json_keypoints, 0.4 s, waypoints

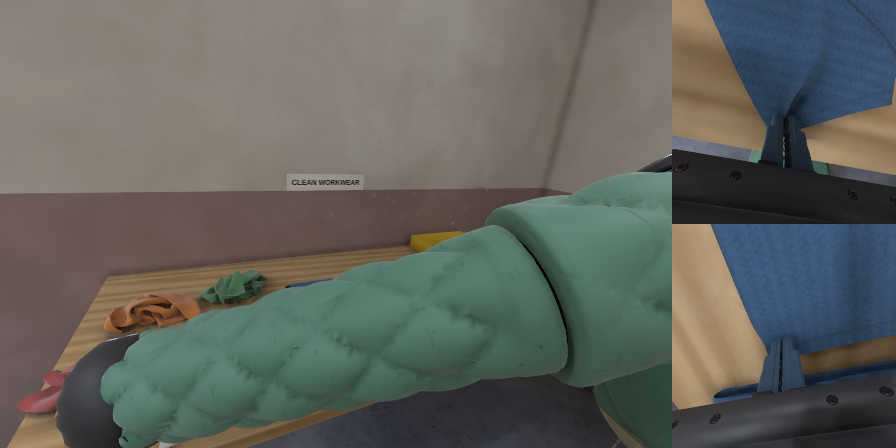R 614 -320 14, 0 -1 -100, 100 0 0, 1. L 479 185 16, 21 -1 -98, 0 -100 1, 4. Base. Camera 9 594 531, 87 -40 -28, -40 -91 7
{"right": {"points": [614.2, -319.8, 134.5, 603.7, -320.4, 14.5, 624.5, -320.4, 14.5]}, "left": {"points": [453.2, 186.0, 133.3, 478.9, 173.3, 16.1, 478.9, 197.3, 16.0]}, "base": [0.0, 0.0, 0.000]}

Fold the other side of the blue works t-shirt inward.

{"right": {"points": [614.6, -319.8, 134.4, 602.0, -320.4, 14.4, 627.3, -320.4, 14.5]}, "left": {"points": [454.0, 186.1, 130.3, 479.6, 172.5, 13.1, 479.6, 199.0, 13.0]}, "base": [-0.2, 0.0, 0.000]}
